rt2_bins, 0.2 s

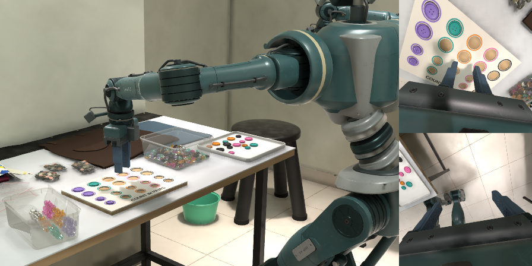R 352 -298 221, 0 0 -100, -5 -100 0, 110. L 385 496 61, 1 0 -100, 49 -87 1, 35. Base. Camera -876 1332 602, 72 -63 -29, -66 -75 1

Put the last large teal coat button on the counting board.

0 128 128 128 128 128 128 0 108 96 128 129 127 134 175 128 128 128
